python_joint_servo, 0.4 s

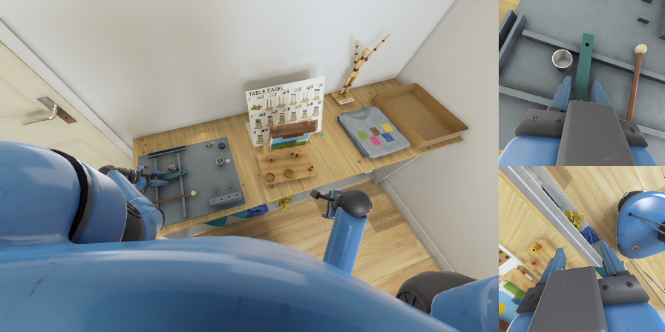R joints 6 -17 135 0 -103 85, 360 -244 889, 25 -2 -97, -97 2 -25, 66. L joints 64 18 66 38 -103 -115, 371 509 780, 39 -54 -74, -81 -59 0, 40. Torso joints 685. Base. Camera 94 14 1593, 47 10 -88, 21 -98 0
right.servo_j([0.103, -0.303, 2.352, 0.001, -1.797, 1.488])
right.gripper.move(0.066)
left.servo_j([1.115, 0.320, 1.146, 0.656, -1.806, -2.010])
left.gripper.move(0.040)
torso.move(0.685)
base.move(0.000, 0.000, 0.000)

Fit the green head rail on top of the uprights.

left.servo_j([1.113, 0.326, 1.107, 0.651, -1.778, -2.030])
